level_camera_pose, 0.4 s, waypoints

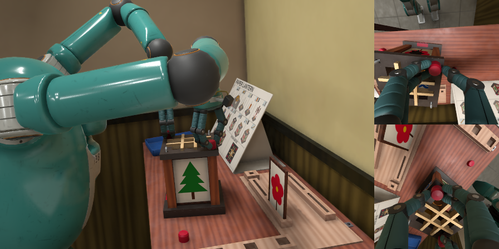R 38 299 879, -1 100 0, -75 0 -67, 20, tips 0 -20 146, 12 19 147, -12 17 147. L -82 300 1003, 1 100 0, -3 0 100, 19, tips 0 18 145, 12 -18 147, -12 -19 147. Base. Camera 506, -2 27 96, 100 9 0
R509575470499600500425500433020t500500500i500500500m500500500 L480575501501600500497500600019t500500500i500500500m500500500 B500500500

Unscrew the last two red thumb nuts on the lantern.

R509574470499600500401499488031t500495500i500505500m500506500 L480574501500600500555500584032t500506500i500494500m500494500
